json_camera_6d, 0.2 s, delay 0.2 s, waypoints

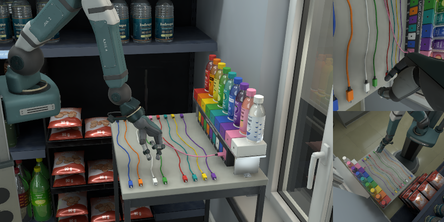R -43 150 1358, 14 96 -25, 78 4 62, 9, tips 15 29 124, 15 64 125, 7 43 74. Base. Camera 752, 1 -92 -39
{"arm": {"position": [-0.043, 0.150, 1.358], "rotation": [-0.606, 0.282, 0.744, 0.783, 0.044, 0.621], "gripper": 0.009, "thumb": [0.015, 0.029, 0.124], "index": [0.015, 0.064, 0.125], "middle": [0.007, 0.043, 0.074]}, "base": [0.000, 0.000, 0.000]}

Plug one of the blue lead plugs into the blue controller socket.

{"arm": {"position": [-0.070, 0.160, 1.344], "rotation": [-0.482, 0.239, 0.843, 0.870, 0.018, 0.493], "gripper": 0.008, "thumb": [0.015, 0.029, 0.124], "index": [0.016, 0.064, 0.125], "middle": [0.007, 0.043, 0.074]}, "base": [0.000, 0.000, -0.001]}
